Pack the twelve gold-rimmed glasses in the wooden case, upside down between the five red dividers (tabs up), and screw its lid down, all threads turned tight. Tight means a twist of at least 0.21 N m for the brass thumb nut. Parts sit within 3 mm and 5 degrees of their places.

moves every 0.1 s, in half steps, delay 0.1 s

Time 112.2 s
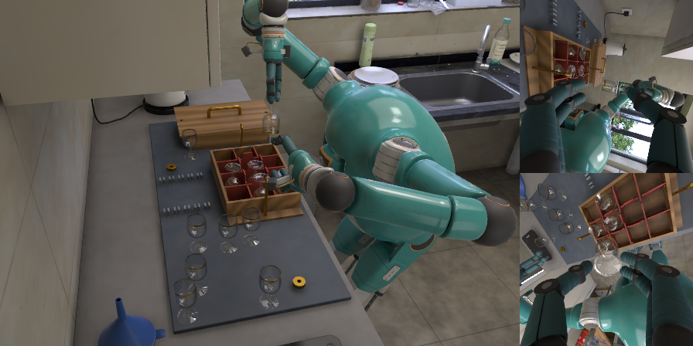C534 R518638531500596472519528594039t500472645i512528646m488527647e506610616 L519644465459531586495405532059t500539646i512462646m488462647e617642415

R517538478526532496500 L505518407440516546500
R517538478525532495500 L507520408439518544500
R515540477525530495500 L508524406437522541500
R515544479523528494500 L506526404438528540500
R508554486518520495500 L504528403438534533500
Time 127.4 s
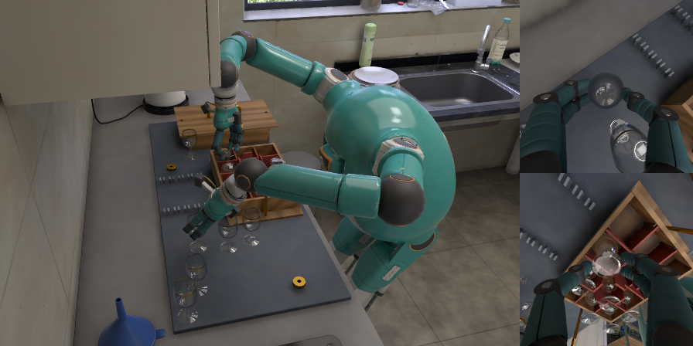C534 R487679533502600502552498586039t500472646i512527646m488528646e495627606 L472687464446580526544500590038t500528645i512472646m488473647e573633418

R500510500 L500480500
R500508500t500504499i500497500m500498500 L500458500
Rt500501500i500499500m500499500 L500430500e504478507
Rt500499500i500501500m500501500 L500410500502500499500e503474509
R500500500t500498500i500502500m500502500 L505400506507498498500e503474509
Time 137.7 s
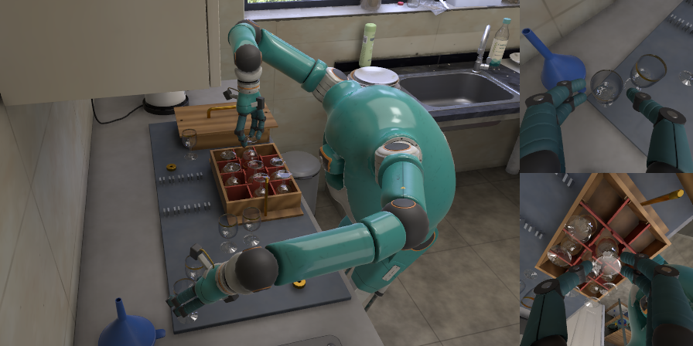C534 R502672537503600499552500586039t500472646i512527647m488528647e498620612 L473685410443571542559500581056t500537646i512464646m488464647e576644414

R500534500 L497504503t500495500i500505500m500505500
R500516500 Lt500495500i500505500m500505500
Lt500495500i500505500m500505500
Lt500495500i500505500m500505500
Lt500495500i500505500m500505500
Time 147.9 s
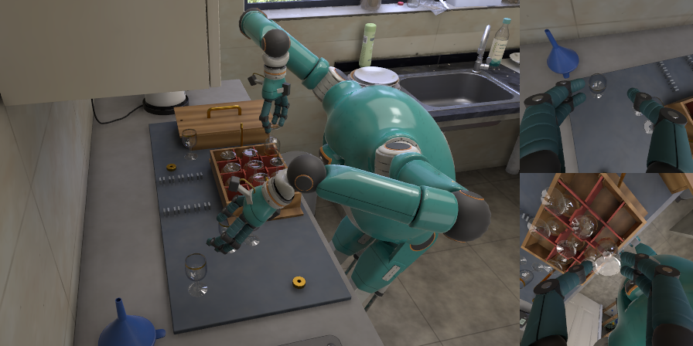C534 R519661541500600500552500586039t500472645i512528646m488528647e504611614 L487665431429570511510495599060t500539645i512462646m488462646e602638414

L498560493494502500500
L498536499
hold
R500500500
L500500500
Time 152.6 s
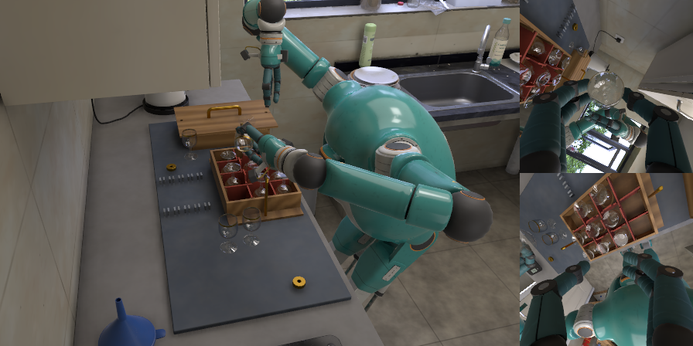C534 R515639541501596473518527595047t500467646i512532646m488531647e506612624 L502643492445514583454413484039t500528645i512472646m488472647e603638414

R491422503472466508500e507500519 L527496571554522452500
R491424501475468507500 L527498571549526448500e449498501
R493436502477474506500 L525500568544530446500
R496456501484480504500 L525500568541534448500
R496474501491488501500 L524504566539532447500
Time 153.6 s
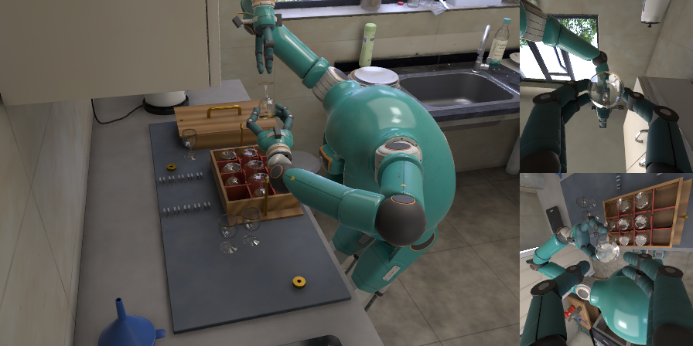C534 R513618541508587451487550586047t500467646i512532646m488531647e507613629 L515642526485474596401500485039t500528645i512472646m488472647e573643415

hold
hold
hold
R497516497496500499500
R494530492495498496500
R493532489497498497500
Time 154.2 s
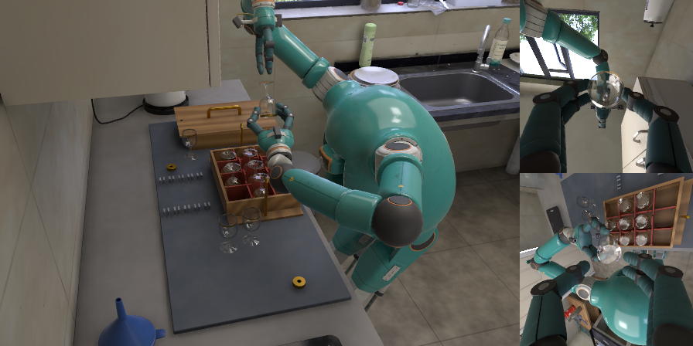C534 R513620540508586449487551585047t500467646i512532646m488531647e506615630 L515642526485474595401500485039t500528645i512472646m488472647e573643415

R497526489496500499500t500501500m500499500
R500522487498500499500i500499500
R501518490
R502512494
hold
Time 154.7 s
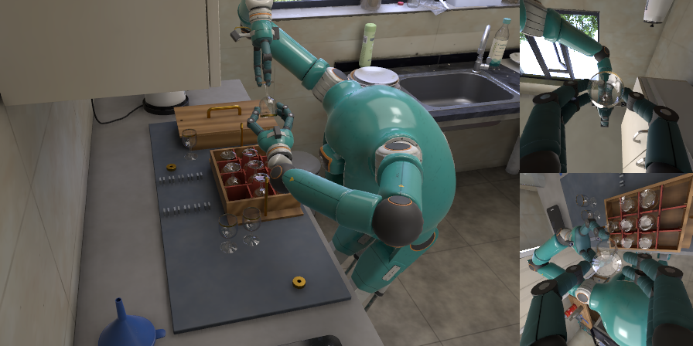C534 R512626537510585448487553584046t500468646i512531646m488531647e504618630 L515642526485474595401500485039t500528645i512472646m488472647e573643415

hold
Rt500504500i500496500m500495500
Rt500505500i500495500m500494500
Rt500505500i500495500
Rt500501500i500495500m500499500
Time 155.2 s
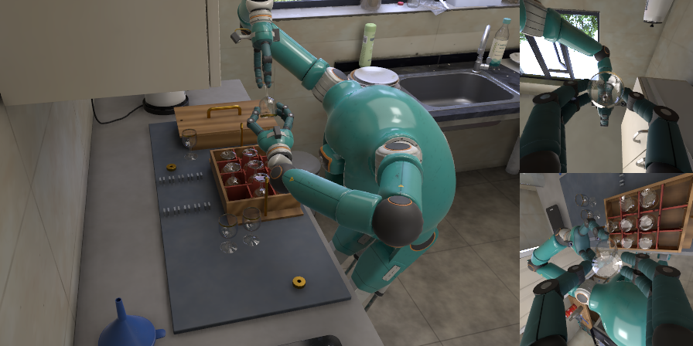C534 R512626537510585448487553584040t500471646i512528647m488527647e504618630 L515642526485474595401500485039t500528645i512472646m488472647e573643415

Rt500502499i500499500m500498499
Rt500505499i500498500m500496499
hold
Ri500498499
Rt500504499
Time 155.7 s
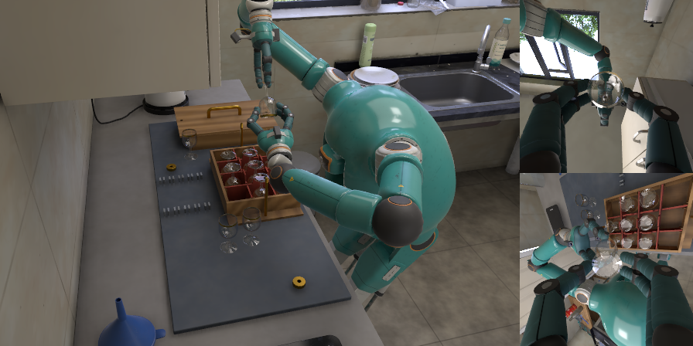C534 R512626537510585448487553584039t500472646i512527646m488527647e504618630 L515642526485474595401500485039t500528645i512472646m488472647e573643415

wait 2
Lt500495499i500504499m500505499
Lt500499500i500501500m500501500
Lt500502500i500498500m500498500
Lt500503500i500497500m500497500
Lt500503500i500496500m500496500
Lt500506500i500494500m500495500
Li500496500
hold
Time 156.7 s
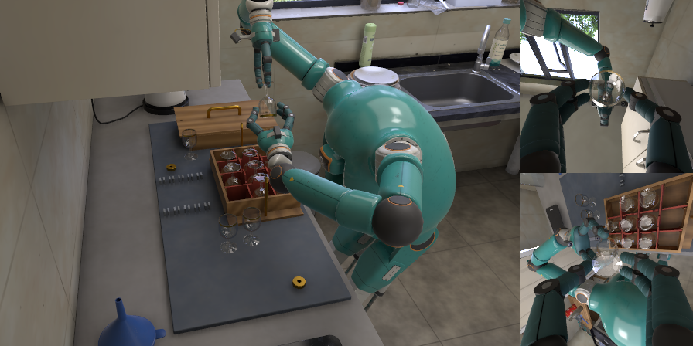C534 R512626537510585448487553584039t500472646i512527646m488527647e504618630 L515642526485474595401500485048t500533646i512468646m488468647e573643415

hold
hold
Rm500496499 L502500486t500503500i500497500m500497500
L506498460
L509496444493494510500i500497500m500497500
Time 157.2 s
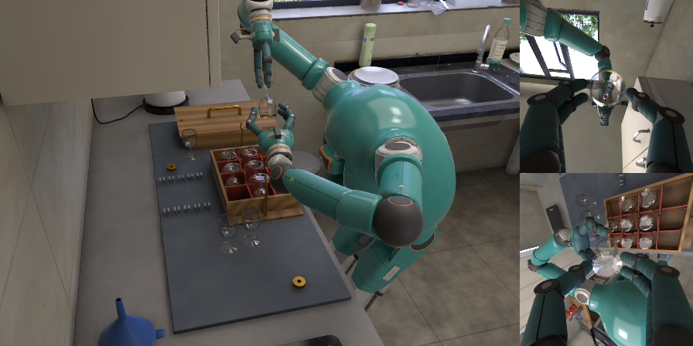C534 R512626537510585448487553584039t500472646i512527646m488527647e504618630 L515642524485474595401500485056t500537646i512464646m488464647e577643414

L506492445482484530500
L504490459473474546500
L501492477469468555500
L498492485465468560500
L498494487462468562500
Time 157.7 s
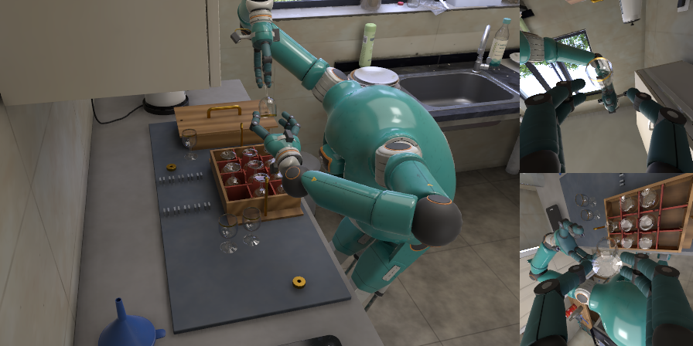C534 R512626537510585448487553584039t500472646i512527646m488527647e504618630 L516640513474485595410467471059t500539646i512462646m488462647e591640413

R496502501502504499500 L499496483459470559500
R486510504507508498500 L501500475454474555500
R477518508513516498500 L502502465447478551500
R469524512518522497500 L502506459442482547500
R464528514520526498500 L501508456439484544500e550498509
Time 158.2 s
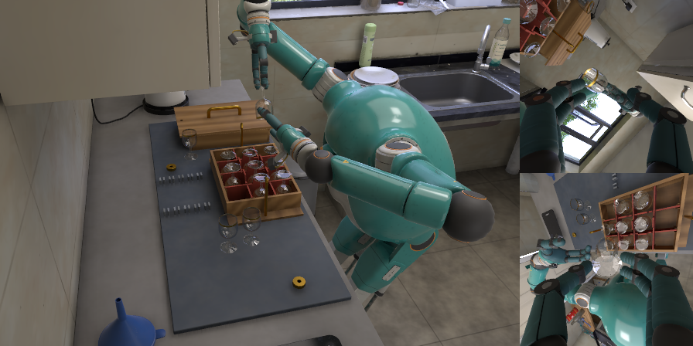C534 R510629538508587452493548587039t500472646i512527646m488527647e504617630 L516640507454504589450417478059t500539646i512462646m488462647e606638414

R460532515522528496500 L501510456437484541500e545498510
R456534514524528497500 L501512456433488540500
R458534514524528497500 L501516454431494535500
R458534514525528495500 L500520452428500530500
R457532516525528495500 L500520452425504525500
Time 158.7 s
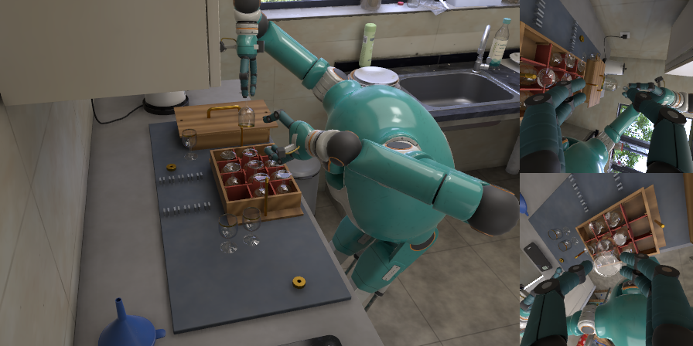C534 R499637542501595470518529594039t500472646i512527646m488527647e504616626 L516644495437532571485405529059t500539646i512462646m488462647e617636417

R456534514524528497500 L499522449425506521500
R456534514524530497500 L499522449425510519500
R460536515522528496500e496498478 L499526449425516513500
R462542514520524498500e495502482 L499532449425524504500
R472548510515518498500 L499538449427528499500
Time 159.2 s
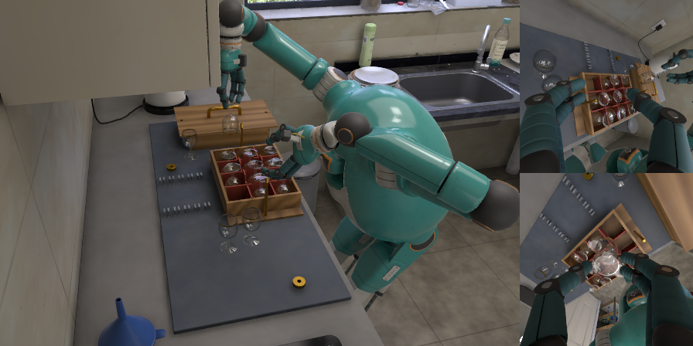C534 R487647547500600492543507590039t500472646i512527646m488527647e502616620 L516650481433560544507445584059t500539646i512462646m488462647e617635417

R484554505509512499500 L497546449428528497500
R493552502504506499500 L496562457440524496500
R498542501 L497580474461516497500
R500526500 L500580487482508497500
R500510500 L499562496494502498500
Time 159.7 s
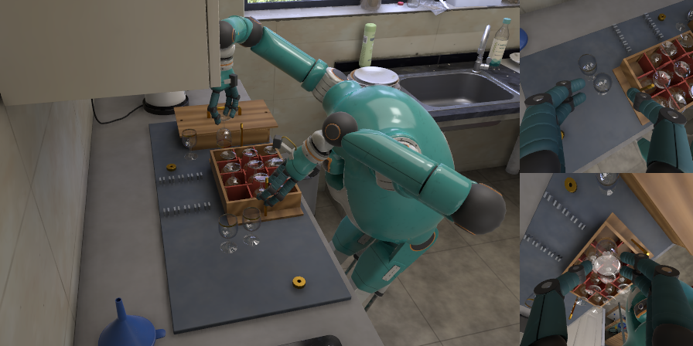C534 R483660549500600500552500586039t500472646i512527646m488527647e500620619 L515666469442579518527497596059t500539646i512462646m488462647e609635415

L498536499
L500516500500500500500
hold
hold
hold
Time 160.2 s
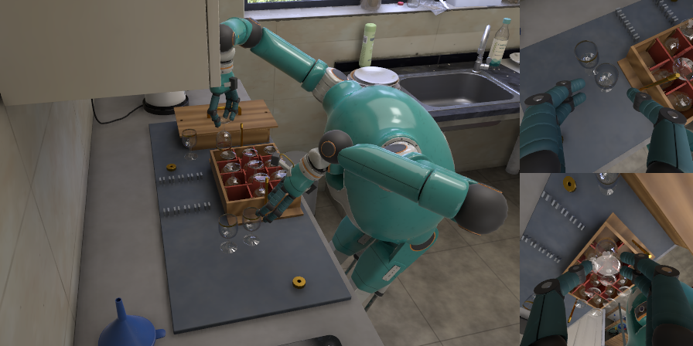C534 R483661549500600500552500586039t500472646i512527646m488527647e499621620 L515675468442580517528500596059t500539646i512462646m488462647e610635416

R501512498502500499500 L486518504
R501524498 L472536508
R499540498502500499500 L467544511
R498550499 L470542510t500497500i500503500m500503500
R500556500 L475534507t500496500
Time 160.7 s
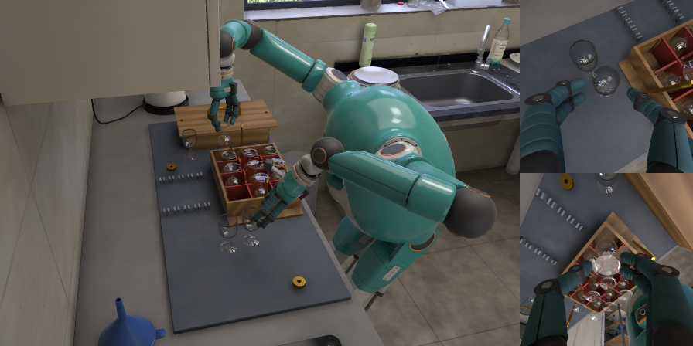C534 R483666548501600501552498586039t500472646i512527646m488527647e498623619 L510681470443580517528500596059t500539646i512462646m488462647e604637414

R500554500 L482526505t500497500m500503500
R500544500e496512507 L489514503t500495500i500505500m500505500
R500532500 Lt500495500i500505500m500505500
R502516501 L500500500t500495500i500505500m500505500
Lt500495500i500505500m500505500
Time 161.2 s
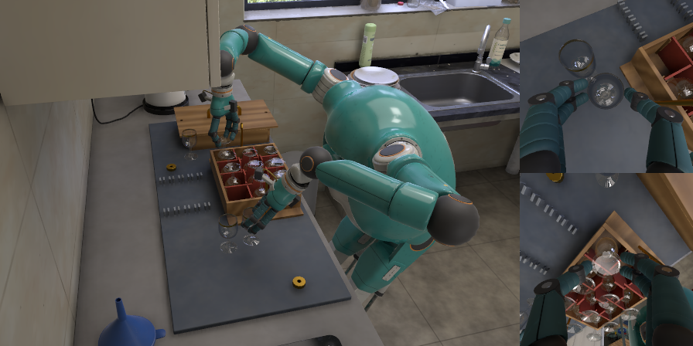C534 R483679548501600502552498586039t500472646i512527646m488527647e496627621 L506687471443580517528500596049t500533646i512467647m488467647e597639413

Lt500495500i500505500m500506500
Lt500494500i500505500m500506500
Lt500499500i500501500m500501500
Lt500495499i500503500m500503499
Lt500491497i500506498m500506498
Lt500489497i500508498m500508498
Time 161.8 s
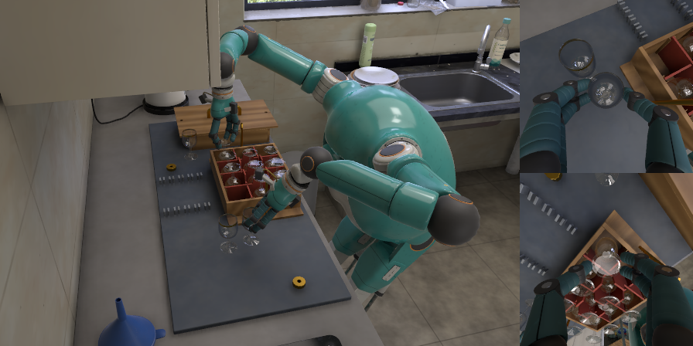C534 R483679548501600502552498586039t500472646i512527646m488527647e496627621 L506687471443580517528500596040t500529646i512471647m488472647e597639413

hold
Lt500489497i500508498m500509498
L500496500
R500504500 L500478500
R500508500 L500456500
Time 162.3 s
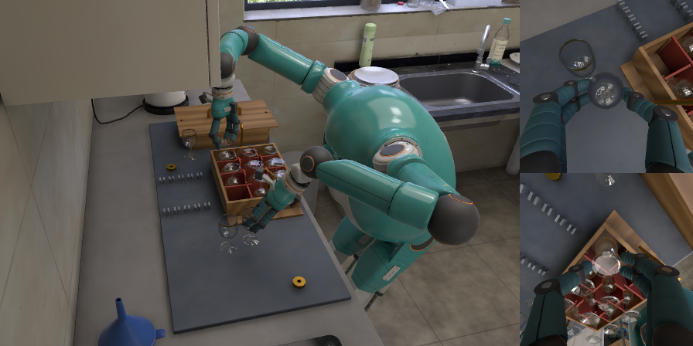C534 R483679548501600502552498586039t500472646i512527646m488527647e496627621 L506686471443580517528500596039t500528646i512472646m488472647e597639413

R500510500 L500432500
R500508500m500497499 L499410502
Rt500501500i500499500m500499500 L499396502502500501500
R500502500t500499500i500501500m500501500 L500394506508496500500e480486504
Rt500498500i500502500m500502500 L504410520529486502500
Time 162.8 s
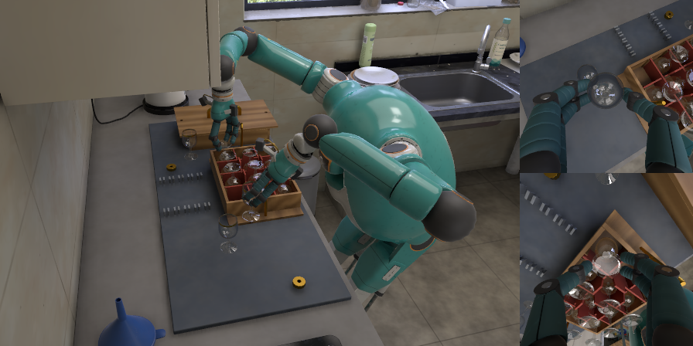C534 R483681548501600502552498586039t500471646i512527646m488527647e496628621 L506664471442580518528499596039t500528646i512472646m488472647e595638413

Rt500496500i500504500m500504500 L508430536553478506500
L511450545567472506500
R500496500i500502500m500503500 L512462550572472503500
R500480500t500499500 L510472551574476497500
R500460500 L508476549574480491500
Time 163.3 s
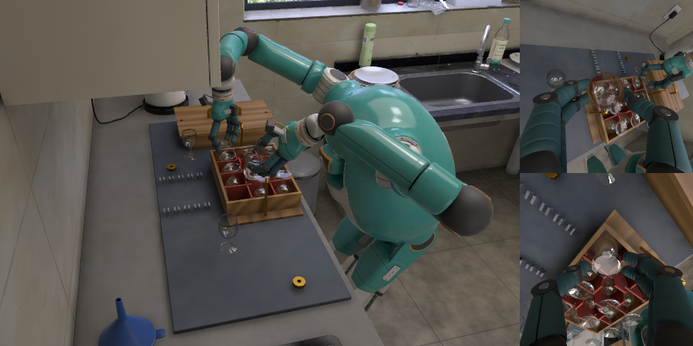C534 R483681548501600502552498586047t500467646i512531646m488531647e496628621 L508648482434562542508449586039t500528645i512472646m488472647e603635414

R501434498 L509478547574486483500
R507414498498496501500i500501500 L509480545575492479500
R520404496491486503500 L507484544574496477500
R538404493482476505500 L507484544573498474500
R549406492475470505500e524470524 L507486544569502467500
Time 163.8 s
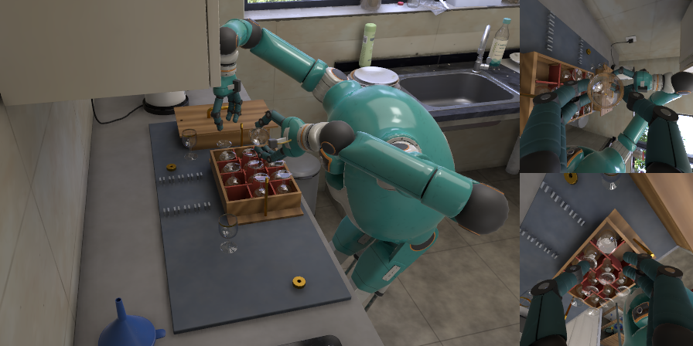C534 R486660547500600497546503589048t500467646i512532646m488532647e499622620 L510642495437534570487407534039t500528645i512472646m488472647e610635416

R553408491474466504500e525474528 L506490544566508462500
R553410489471464506500e520480523 L506492544565514459500
R554412487471464506500e517484520 L506494544563516457500
R554414487471466506500e515484513 L506494544562518454500
R552414489472466504500e514486510 L506496544560520454500
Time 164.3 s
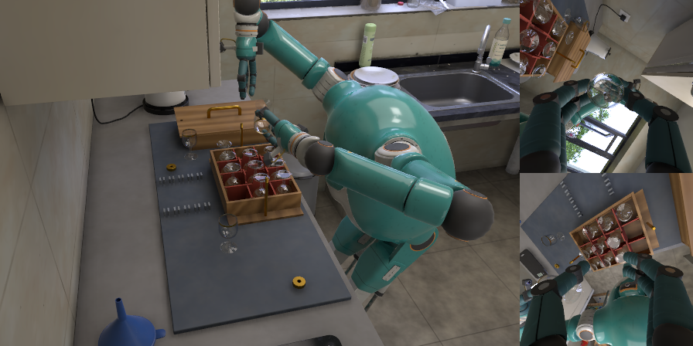C534 R500636544500596471515529595048t500467646i512532646m488532647e505615627 L512639507452507588452414481039t500528645i512472646m488472647e604637414

R551416490474466504500 L504498541555526450500
R547424491475468505500 L502500540551530449500
R536442492480476502500 L502502540547534448500
R523462494487484502500 L503502539544536446500e423522506
R512482495 L503502537541536448500
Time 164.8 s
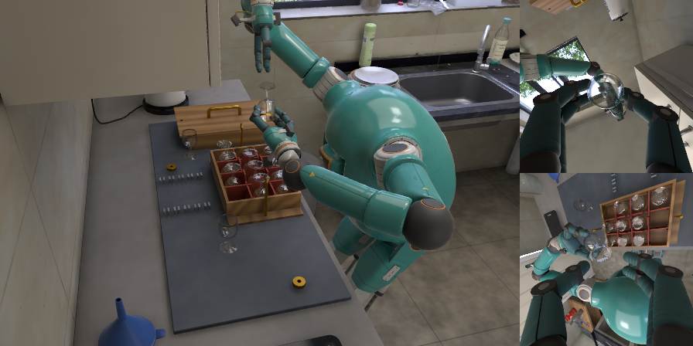C534 R512616541507587451488549586048t500467646i512532646m488532647e507612628 L514639519476478595411467470039t500528645i512472646m488472647e582643413

R504494499498498499500 L503502537537532453500
L504504528529524465500
L503502518520516477500
L501500509510508488500
hold
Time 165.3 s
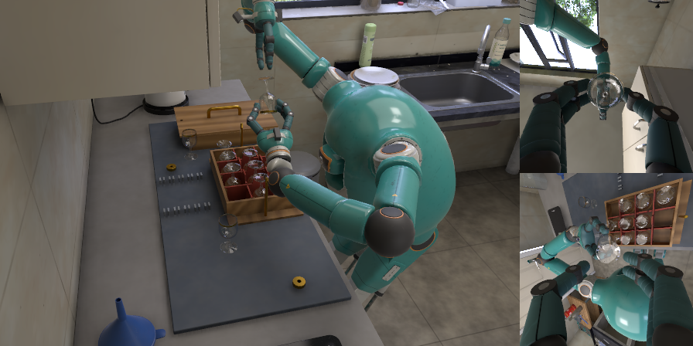C534 R513615541508587451487550586048t500467646i512532646m488532647e508612628 L515639526486461591401500485039t500528645i512472646m488472647e571649415

hold
L500500500500500500500
R499502498
R496514493498500499500
R495528490
R495530488499498498500
R497526489t500501500m500499500
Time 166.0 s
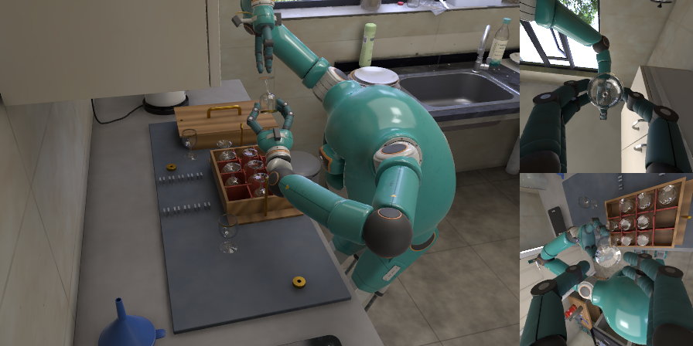C534 R512618540508586450487551585048t500467646i512532646m488532647e507613628 L515639526486461591401500485039t500528645i512472646m488472647e570650415

R500524487i500499500
R501518490
R502512494
hold
hold
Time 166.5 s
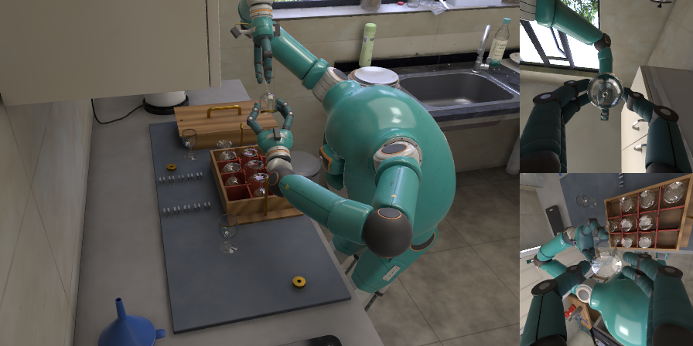C534 R512623537509586450487551585046t500468646i512531646m488531647e505616628 L515639526486461591401500485039t500528645i512472646m488472647e570650415

R500498500t500505500i500496500m500495500
Ri500495500
Rt500506500m500494500
Rt500500499i500495500m500499500
Rt500502499i500499500m500498499
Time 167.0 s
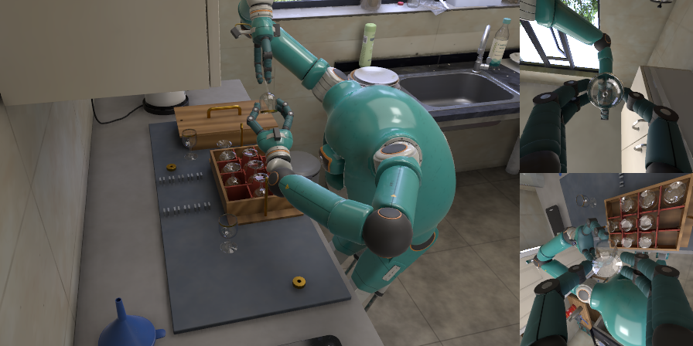C534 R512623537509586450487551585040t500471646i512527647m488528647e505616628 L515639526486461591401500485039t500528645i512472646m488472647e570650415

Rt500505499i500498500m500496499
Rt500506499
hold
Ri500498499
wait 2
Lt500495499i500504499m500504499
Lt500499500i500501500m500501500
Lt500502500i500499500m500498500
Lt500503500i500497500m500497500
Lt500504500i500496500m500496500
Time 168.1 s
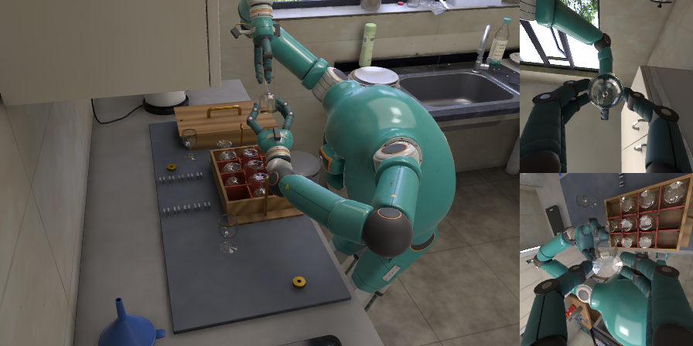C534 R512623537509586450487551585039t500472646i512527646m488528647e505616628 L515639526486461591401500485042t500530646i512471647m488471647e570650415

Lt500506500i500494500m500494500
Li500496500
Li500497500m500497500
hold
hold
L502502486t500503500i500496500m500497500
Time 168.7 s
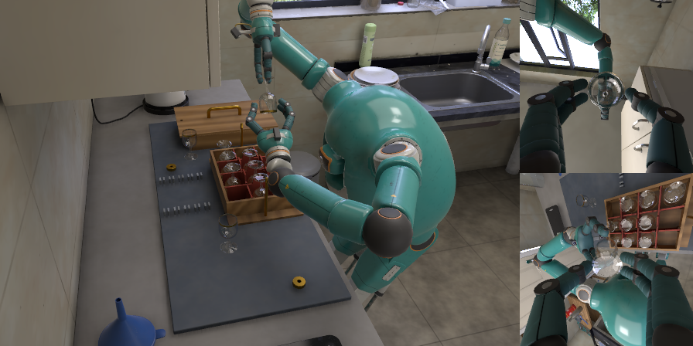C534 R512623537509586450487551585039t500472646i512527646m488528647e505616628 L515639526486461591401500485053t500536646i512466646m488465647e570650415

L508504461
L507506444491494510500i500497500
L500504444475484528500
L494504456462476543500
L490502472456472549500
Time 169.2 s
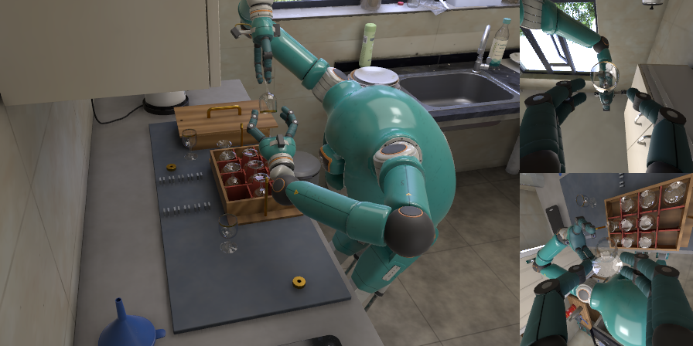C534 R512623537509586450487551585039t500472646i512527646m488528647e505616628 L516640516484467593403490480059t500539646i512462646m488463647e581646413

L487502479453470552500
L489502480452470554500
R498504501502504501500 L491504476452472554500
R494514506507510498500 L491504468450476556500
R489524515514518496500 L489506459448480555500
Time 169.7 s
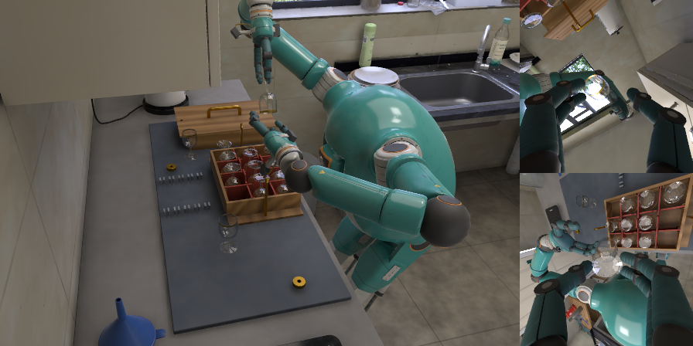C534 R512624537509586450488551585039t500472646i512527646m488528647e505616628 L512642509467497594428436473059t500539646i512462646m488463647e595640413

R483534520520526496500 L489506453446484553500
R481540521524530497500 L490508449444488552500
R478544523526532496500e508488500 L492510445442490551500
R478544525526532496500 L492512445441494549500
R478544525526532496500 L492514445438498546500
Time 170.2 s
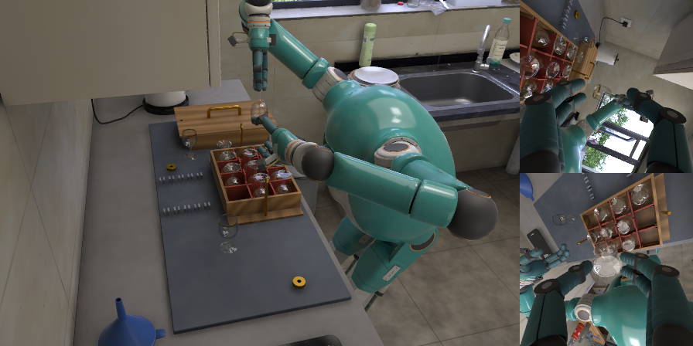C534 R508633542502594465511534593039t500472646i512527646m488528647e506614628 L509644496449522583472404508059t500539646i512462646m488463647e607637414

R478544523526532496500 L490518445433502542500e516502503
R478544523526532496500 L488520444431506540500
R478544523525532495500 L488522444431510535500
R478546523525530495500 L488526442430512531500
R482554518520524496500 L488528442431516529500
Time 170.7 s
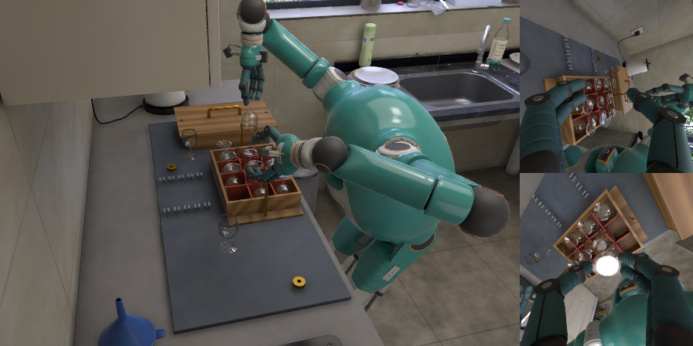C534 R502645549499599489540511591039t500472646i512527646m488528647e506614626 L507649481438545564510423563059t500539646i512462646m488463647e611637415

R488562511513516498500 L489530440430522525500
R494560506506508500500 L487536440428524518500
R499548502 L486544442429526514500
R500530500 L487560452440522511500
R500514500500500500500 L490580470462514507500
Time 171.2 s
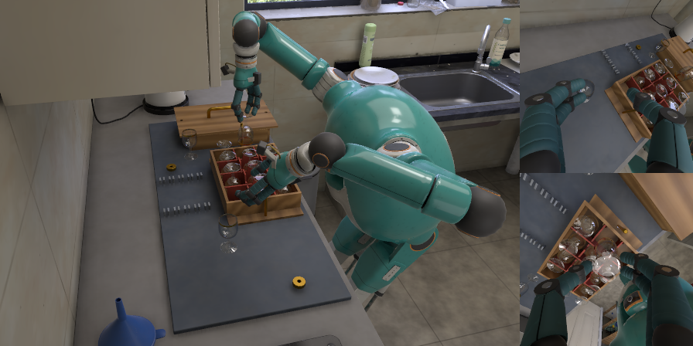C534 R499660553500600500552500586039t500472646i512527646m488528647e503618626 L503659464437566540538481591059t500539646i512462646m488463647e609636415

L494582486480508504500
L497562495
L498536499
L500514500
hold
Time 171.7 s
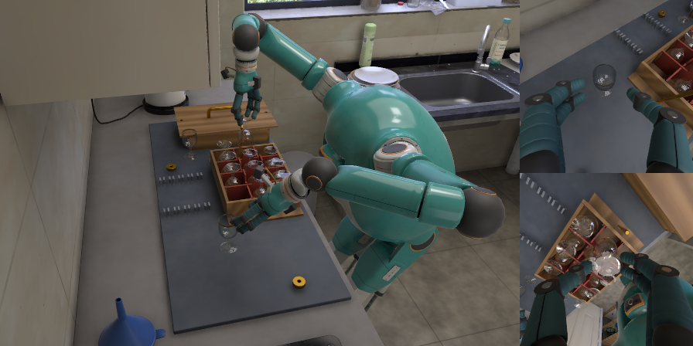C534 R499662553500600500552500586039t500472646i512527646m488528647e502619626 L501677460437571532545500589059t500539646i512462646m488463647e609637415

hold
R499506498503500497500 L486516506
R497516497506500495500 L470532510
R495536496506500495500e494506494 L463540512
R496550499 L466536515t500497500i500503500m500503500
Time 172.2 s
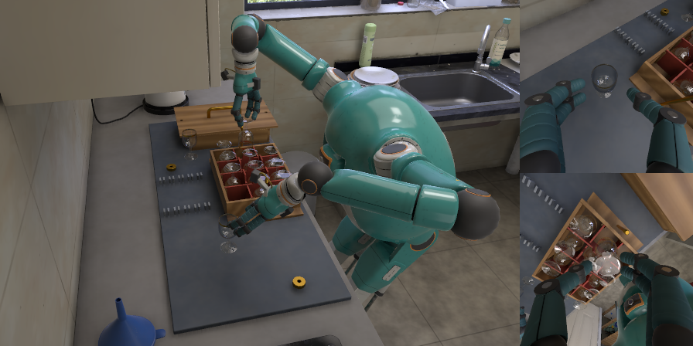C534 R499663552502600502552497586039t500472646i512527646m488528647e502619625 L498680461437571532545500590059t500539646i512462646m488463647e605638414

R500556500 L473530515t500496500
R502556501 L480522511m500503500
R500546500 L488512505t500495500i500505500m500505500
R500532500 Lt500495500i500505500m500505500
R500516500 Lt500495500i500505500m500505500
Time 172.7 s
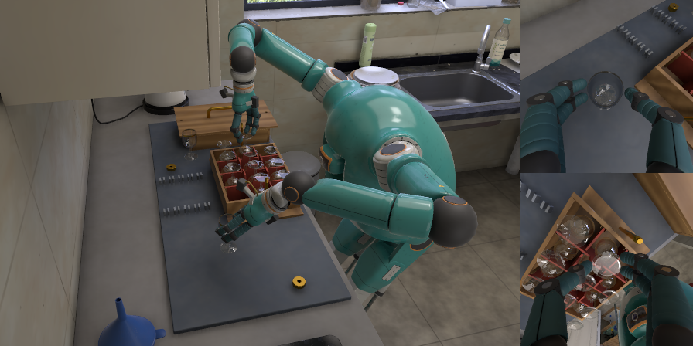C534 R499677552503600503551496586039t500472646i512527646m488528647e499624625 L492687464437571532544500590052t500535646i512465646m488466647e596641412

Lt500494500i500505500m500506500
Lt500494500i500505500m500506500
R500500500 Lt500494500i500505500m500506500
Lt500498499i500501500m500502499
Lt500494498i500503499m500504498
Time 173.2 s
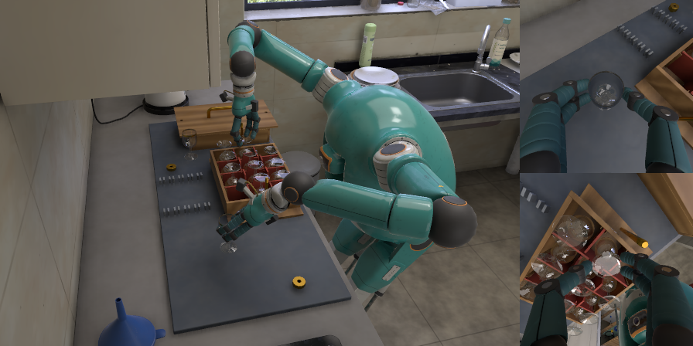C534 R498679552503600503551496586039t500472646i512527646m488528647e499625625 L492687464437571532544500590041t500529646i512471647m488471647e596641412

Lt500490497i500506499m500507498
Lt500488497i500507498m500509498
Lt500489497i500507498
Li500508498
L500496500
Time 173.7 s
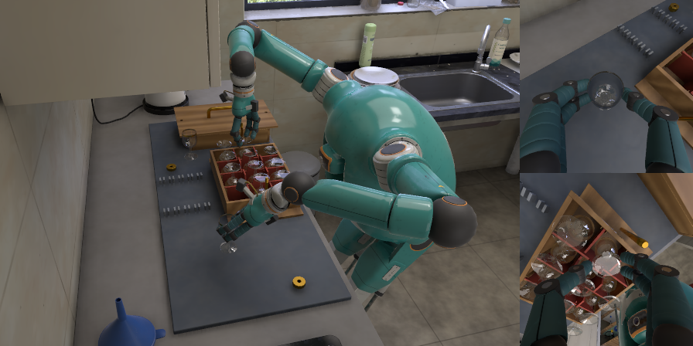C534 R498679552503600503551496586039t500472646i512527646m488528647e499625625 L492687464437571532544500590039t500528646i512471646m488472647e596641412

R502504501 L500480500
R501506502499500502500 L500460500
R501508502 L500434500
R500508500t500503499m500497499 L500414500
R500506500t500501500i500499500m500499500 L501402504504498499500
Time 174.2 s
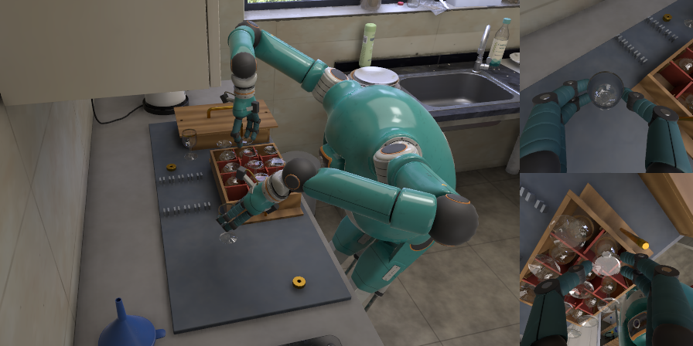C534 R499681552502600503551497586039t500472646i512527646m488528647e499625626 L492676464437571532544500590039t500528645i512472646m488472647e597639413

Rt500499500i500501500m500501500 L503402511513494498500
Rt500498500i500502500m500502500 L510418528536486492500
Rt500497500i500504500m500504500 L518440543556480488500
Rt500497500 L522458551567476487500
R500496500i500502500 L523468555567474485500
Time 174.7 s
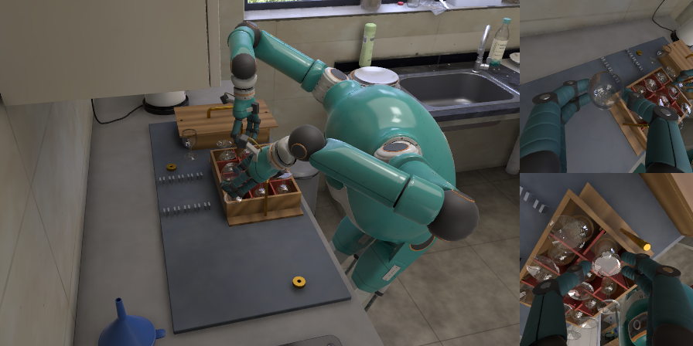C534 R499681552502600503551497586044t500469646i512530646m488531647e498626626 L495655471437563545533470589039t500528645i512472646m488472647e597637413

R500480500i500501500m500501500 L521472554569476479500
R500460500 L520474552568482475500
R501434498 L518478550568488470500
R503416497498496501500t500499500i500501500e518466497 L520482550566492468500
R512406493489486503500e524464505 L518482550565492464500
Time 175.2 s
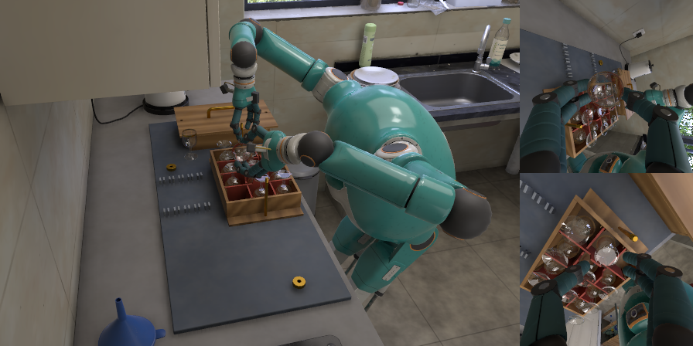C534 R499670552502600502551497586047t500468646i512531646m488532647e500623625 L500648486439542567505417556039t500528645i512472646m488472647e602637414

R520404489480476504500e521472513 L518482551564494461500
R524408484474468504500e518480516 L520486552561500458500
R524414482471466506500 L518488550558504455500
R525420480471466506500 L516492549556508452500
R527418481471466506500 L515492548554510452500
